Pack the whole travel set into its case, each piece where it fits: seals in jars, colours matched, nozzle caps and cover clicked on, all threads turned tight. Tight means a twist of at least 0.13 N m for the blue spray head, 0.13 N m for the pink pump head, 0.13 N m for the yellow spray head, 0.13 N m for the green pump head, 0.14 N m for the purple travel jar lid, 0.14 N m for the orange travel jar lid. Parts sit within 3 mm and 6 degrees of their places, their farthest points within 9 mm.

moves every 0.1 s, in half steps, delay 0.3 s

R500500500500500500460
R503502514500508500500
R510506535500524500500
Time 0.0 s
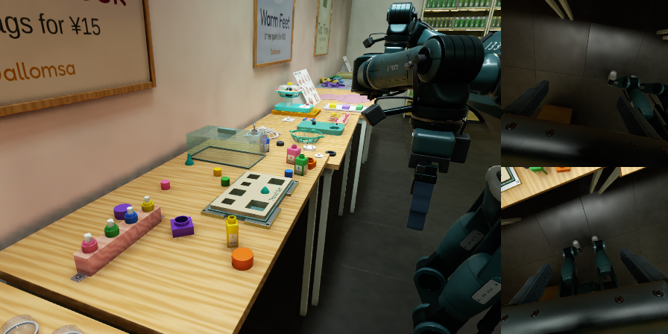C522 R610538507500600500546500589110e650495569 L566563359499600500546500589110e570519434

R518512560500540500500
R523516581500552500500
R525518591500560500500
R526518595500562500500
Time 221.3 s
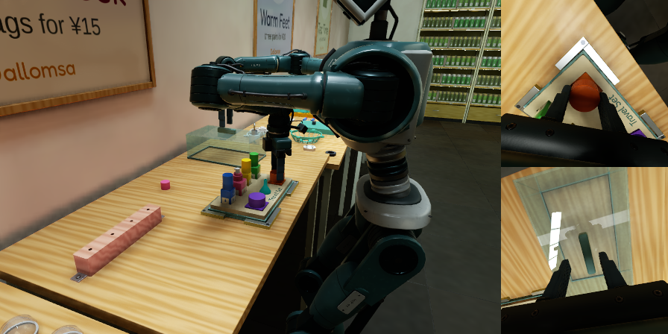C522 R480578552500600500542500591047e549522579 L524599480502600500512500401044e482524420

L500502500500612500500
L500502500502612499500
L500504500502612499500
L500502500502612499500
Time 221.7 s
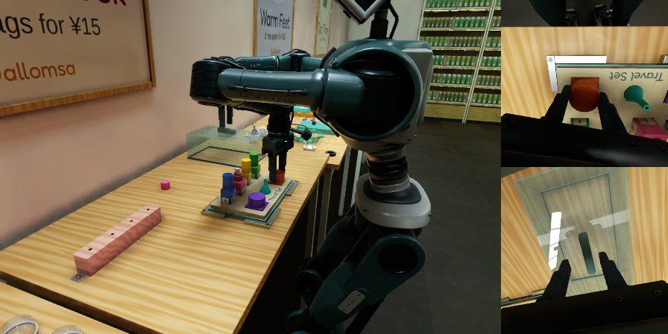C522 R480578552500600500542500591047e549522579 L524599480502600500435502424044e482522421

L500502500500610500500
L500504500502612499500
L500504500502612499500
L500502500502612499500
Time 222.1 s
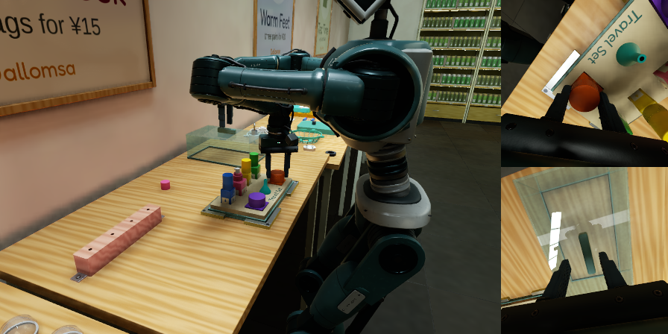C522 R480578552500600500542500591047e549522579 L524599480502600500400502497044e482521421

L500504500502610499500
L500504500502612499500
L500502500500612500500
L500502500500612500500
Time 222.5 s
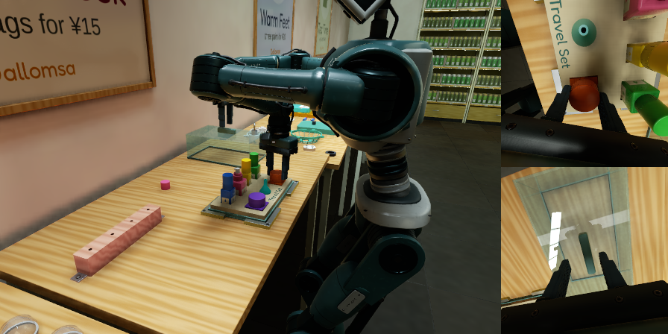C522 R480578552500600500542500591047e549522579 L524599480502600500431501573044e482520421

L500504500502612499500
L500504500502614499500
L500504500502612499500
L500504500499612498500
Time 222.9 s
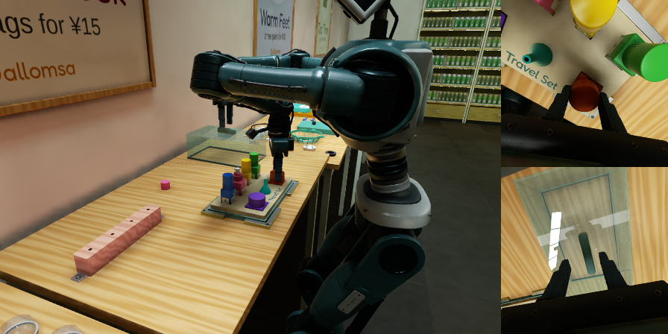C522 R480578552500600500542500591047e549522579 L524599480502600500507500600044e482519422

L500504500499610498500
L500504500502612499500e500492500
L502504499502612499500
L500504500502612499500
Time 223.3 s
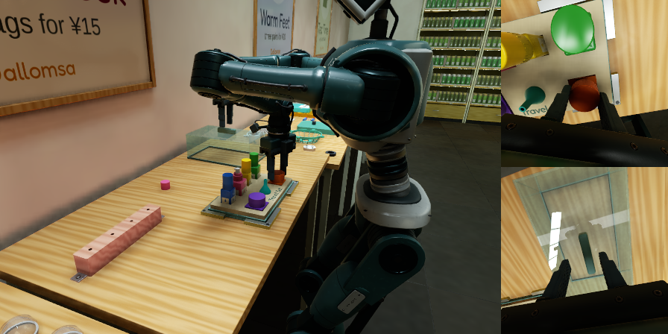C522 R480578552500600500542500591047e549522579 L524599480502600500579498561044e483518422

L500504500501604498500
L500502500499564498500
L500504500500524500500
hold
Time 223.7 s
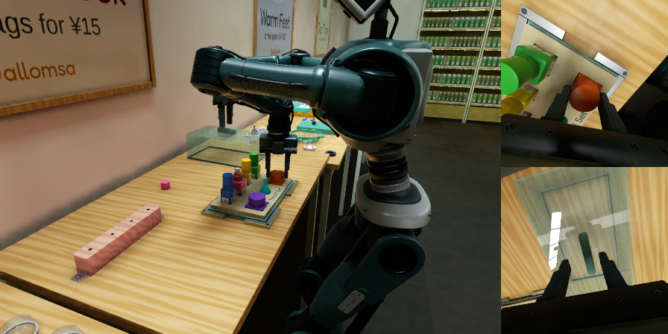C522 R480578552500600500542500591047e549522579 L524599480502600501598498482044e483517423

hold
L502500499499500498510
L502498499499494498508
L500498500500454500500
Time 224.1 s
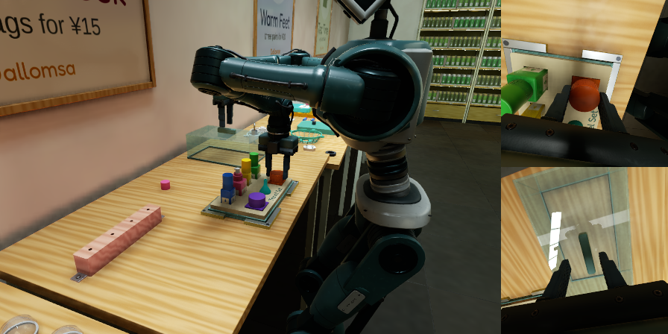C522 R480578552500600500542500591047e549522579 L524599480502600500589498455044e483517423

L500498500500412500500
L500500500498396501500e501500502
L500500500498392501500
L500500500498388501500
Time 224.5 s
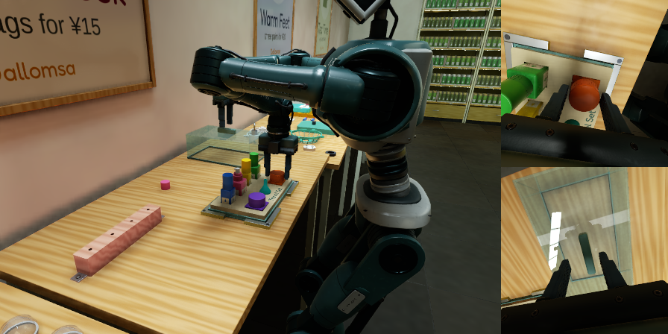C522 R480578552500600500542500591047e549522579 L524599480502600500595498469052e483517422

L500500500500390500500
L500500500500390500500e499500498
L500500500500390500500
L500500500498390501500
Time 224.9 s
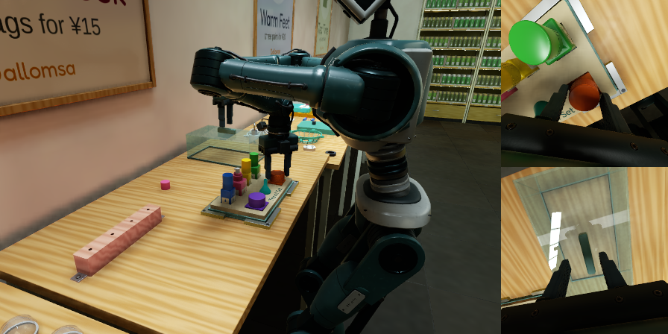C522 R480578552500600500542500591047e549522579 L524599480502600500588498548052e483518422

L500500500498390499500e500502500
L500500500499390498500
L500500500500390500500
L500500500498390501500
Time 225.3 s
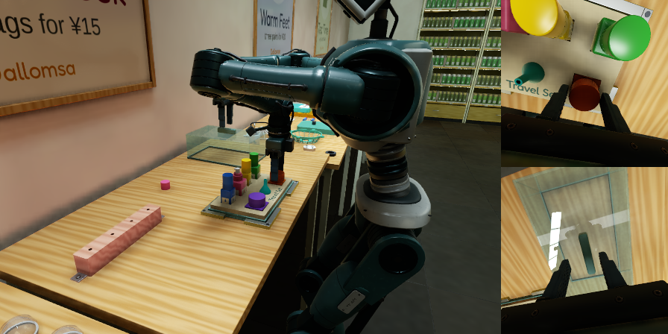C522 R480578552500600500542500591047e549522579 L524599480502600500523499597052e483518422

L500500500498388501500
L500500500498390501500e501498502
L500500500500392500500
L500500500500390500500
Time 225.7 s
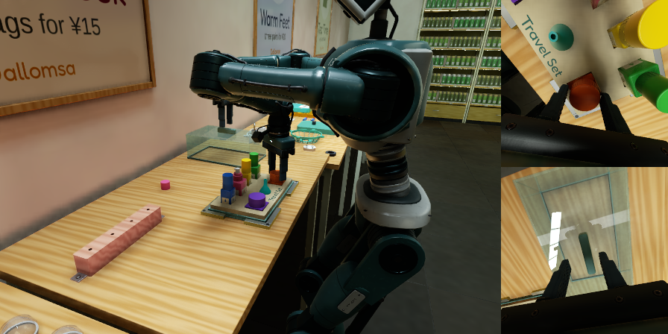C522 R480578552500600500542500591047e549522579 L524599480503600500444501583052e482519422

L500502500498390501500
L500500500498390501500
L501500502498390501500e501504502
L500500500498390501500
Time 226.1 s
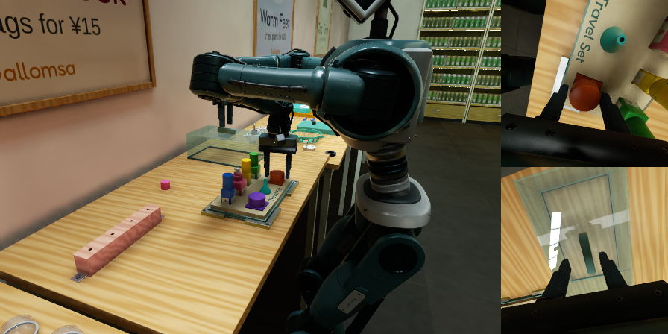C522 R480578552500600500542500591047e549522579 L524599480503600501401502513052e482520421

L500500500500390500500
L500500500500390500500e499506496
L500500500498390501500
L500500500498390501500
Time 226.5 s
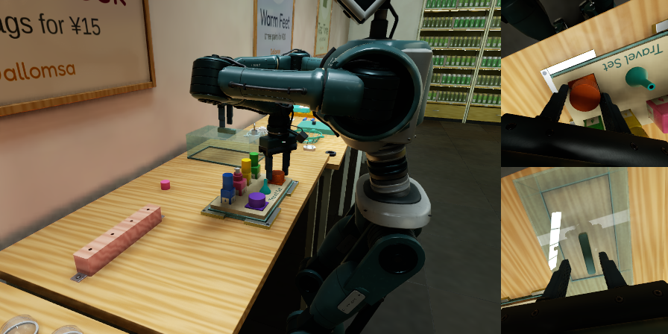C522 R480578552500600500542500591047e549522579 L524599480502600500424502435052e482521421

L502500499500390500500e499506498
L502500499499390498500
L500500500498398499500
L498500501498438501500
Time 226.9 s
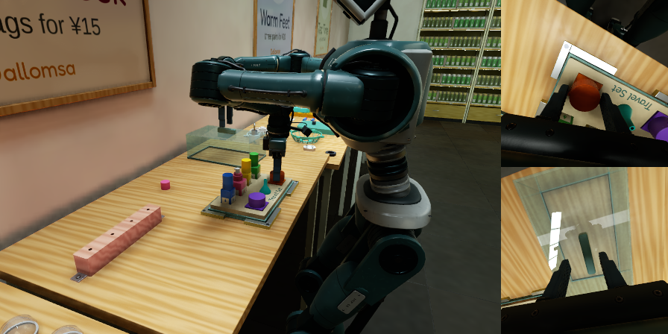C522 R480578552500600500542500591047e549522579 L524599480502600500497500400052e482523421

L500500500500478500500
hold
L500500500500500500488
hold
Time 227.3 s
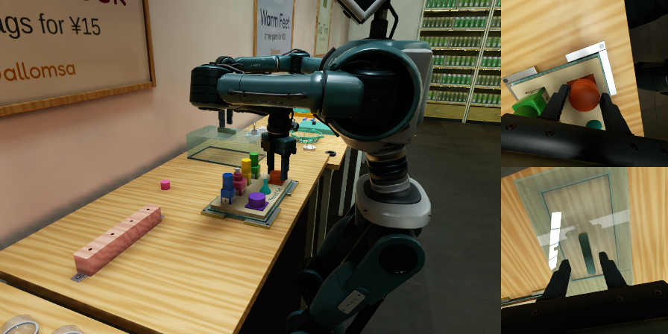C522 R480578552500600500542500591047e549522579 L524599480503600500561499421052e482525420

hold
hold
L500502500500508500500e501492502
L500502500500548500500
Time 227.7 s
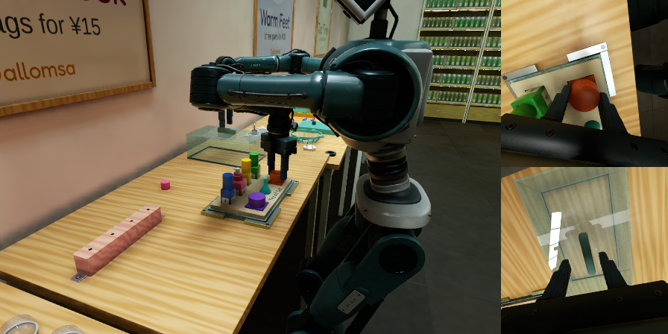C522 R480578552500600500542500591047e549522579 L524599480503600500563499422044e482525420

L500504500500588500500
L500504500502604499500
L500504500502608499500
L500504500502610499500
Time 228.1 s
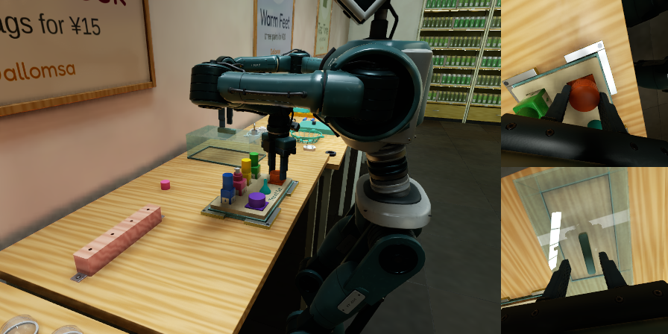C522 R480578552500600500542500591047e549522579 L524599480503600500549499413044e482524420

L500504500502610499500
L500504500504610499500
L501504502504612499500e500492500
L501504502502610499500
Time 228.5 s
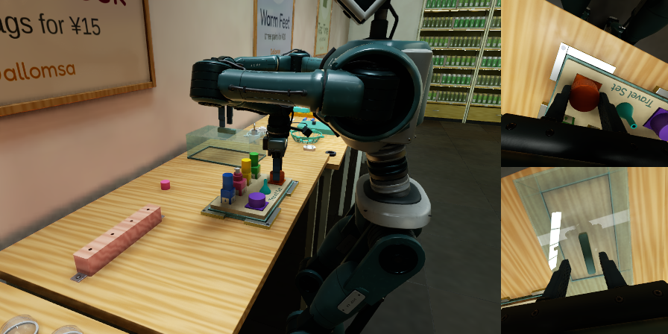C522 R480578552500600500542500591047e549522579 L524599480503600499471500404044e482522421

L501504502502612499500
L501504502503610497500
L502504501503610497500
L502504501501612498500
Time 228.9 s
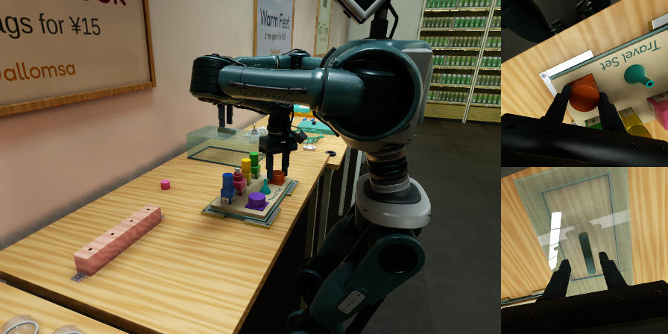C522 R480578552500600500542500591047e549522579 L524599480502600500410501457044e482520422

L502504501501610498500
L502504501501610498500
L502504499501610498500
L502504499501610498500
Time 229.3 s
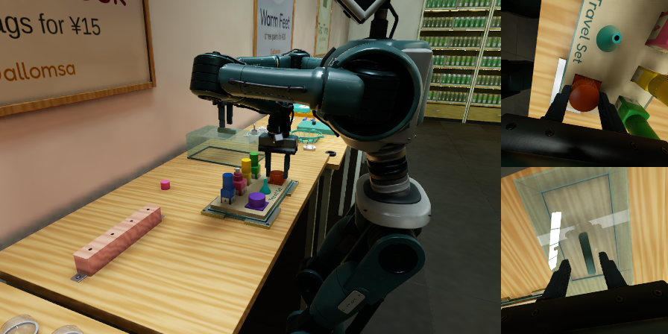C522 R480578552500600500542500591047e549522579 L524599480501600500408501539044e482520422

L502504499501610498500e500492500
L502504499499612498500
L502504499499612498500
L502504499499610498500
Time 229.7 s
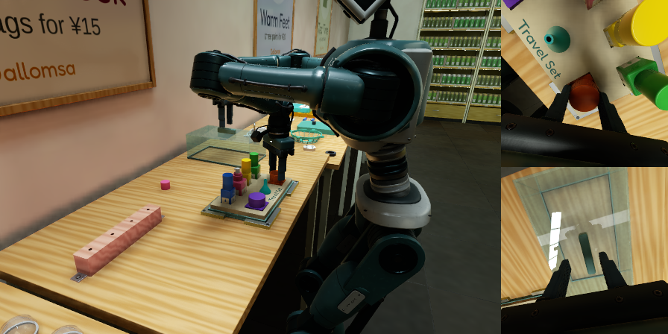C522 R480578552500600500542500591047e549522579 L524599480502600501467500594044e482519422

L502504499500610500500
L501504498500610500500
L501504498500610500500
L501504498499610498500
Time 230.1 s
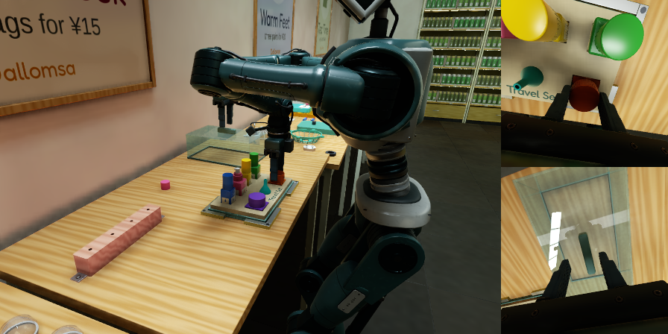C522 R480578552500600500542500591047e549522579 L524599480502600501549498587044e483517422

L501504498500610500500
L499504498500612500500
L499504498500604500500
L499504498500564500500
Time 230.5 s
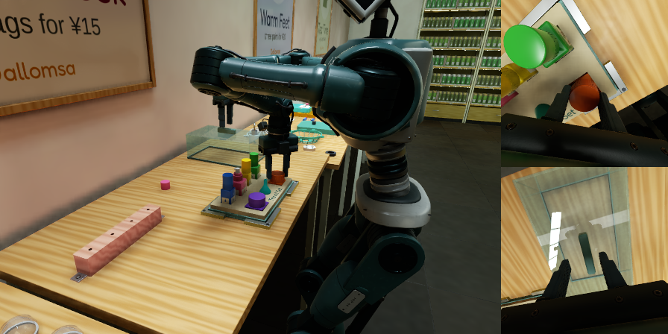C522 R480578552500600500542500591047e549522579 L524599480502600501597497524044e483517423

hold
hold
hold
L499502498498500501510
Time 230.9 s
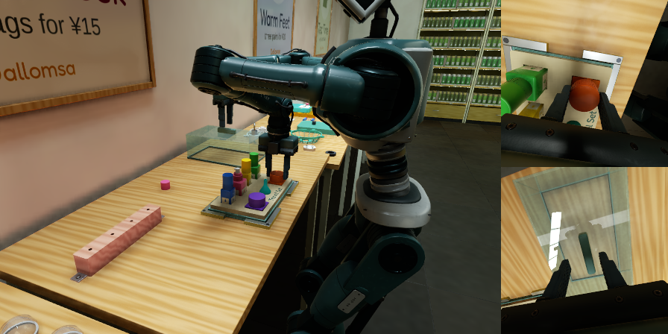C522 R480578552500600500542500591047e549522579 L524599480503600501590498456044e483516423

L499500498499492502508
L500500500501454502500
L501500502500412500500
L500500500500394500500e503500503
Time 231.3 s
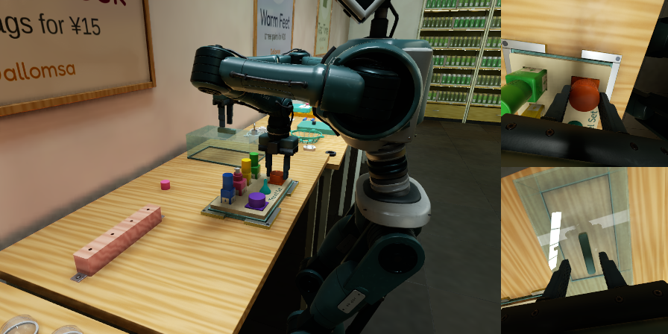C522 R480578552500600500542500591047e549522579 L524600480502600500589498454048e483516423

L500500500500392500500
L502500499500390500500
L500500500500390500500
L500500500500390500500e501502502
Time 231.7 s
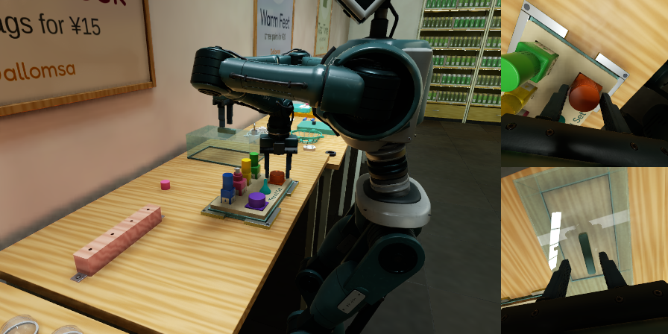C522 R480578552500600500542500591047e549522579 L524600480502600500600498508052e483517423

L500500500500390500500
L500500500500392500500
L500500500500390500500
L500500500500390500500e500500500
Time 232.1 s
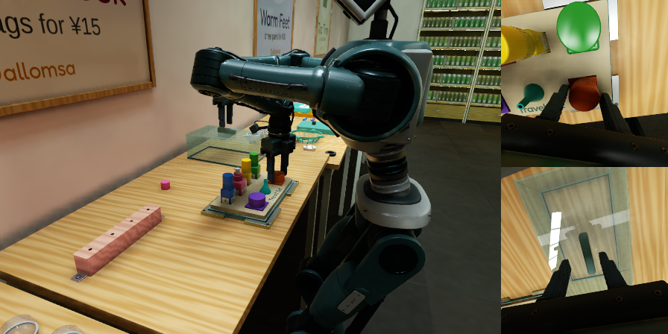C522 R480578552500600500542500591047e549522579 L524599480501600500561499580052e483517423

L500500500500390500500
L500500500500390500500
L500500500500390500500
L500500500500390500500e499506498
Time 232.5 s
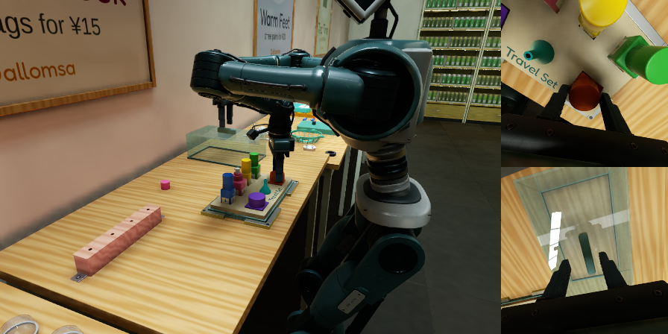C522 R480578552500600500542500591047e549522579 L524600480501600500481500598052e483518423

L500500500500390500500
L500500500500390500500e500500500
L500500500500390500500
L500500500500390500500
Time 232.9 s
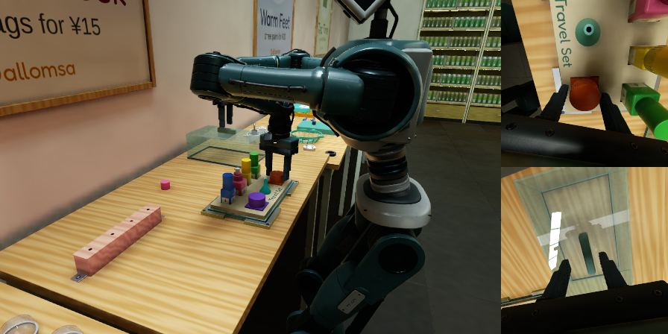C522 R480578552500600500542500591047e549522579 L524600480501600500415501552052e482520422

L500500500500388500500
L500500500500390500500
L500500500498392501500e501504502
L500500500498392501500
